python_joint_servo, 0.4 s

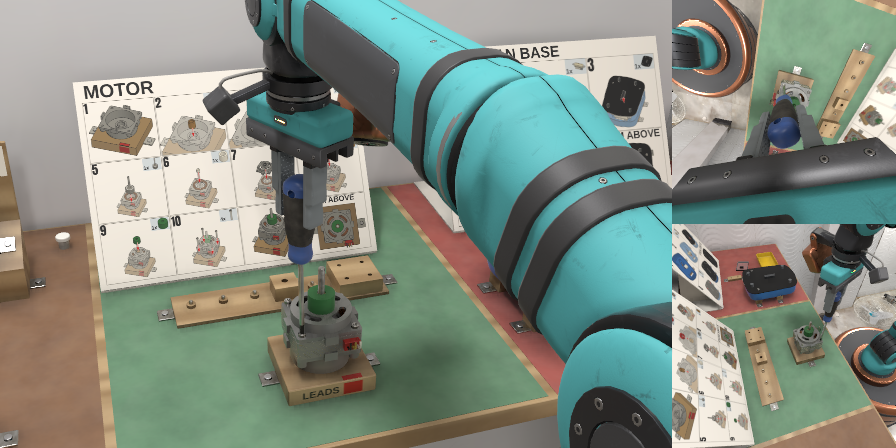R joints 7 -15 105 0 91 67, 493 -55 253, 0 0 -100, 96 28 0, 33. Camera -180 280 655, 76 -43 -49, -48 -88 2
arm.servo_j([0.125, -0.268, 1.825, -0.003, 1.582, 1.163])
arm.gripper.move(0.033)

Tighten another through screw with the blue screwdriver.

arm.servo_j([0.126, -0.259, 1.822, -0.004, 1.585, 2.200])
arm.gripper.move(0.001)
